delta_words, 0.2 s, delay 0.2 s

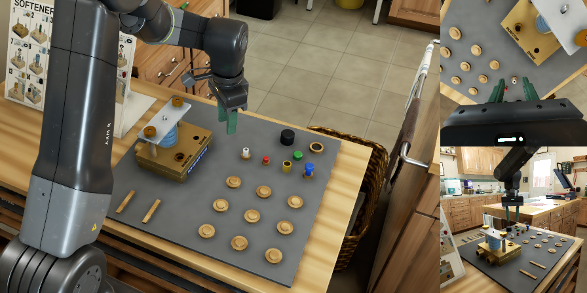R 12 699 778, 0 100 0, -39 0 92, 38. Base. Camera 1677, 0 71 71, 100 1 0

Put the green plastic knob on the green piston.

R right 91 down 33 away 9 tipaway 0 B500500500
